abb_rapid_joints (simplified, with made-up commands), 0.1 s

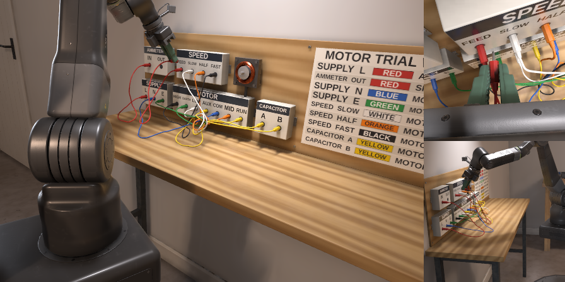R joints -61 35 66 -32 63 67, 504 470 1090, 57 4 -82, 8 -100 1, 11. Torso joints 396. Base. Camera -32 -545 1187, 55 76 -34, 82 -57 5
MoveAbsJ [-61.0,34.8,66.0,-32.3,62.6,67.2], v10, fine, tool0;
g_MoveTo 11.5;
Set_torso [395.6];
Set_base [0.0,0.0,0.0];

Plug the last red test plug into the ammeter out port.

MoveAbsJ [-63.8,38.3,59.9,-31.0,62.5,63.1], v400, fine, tool0;
g_MoveTo 0.1;
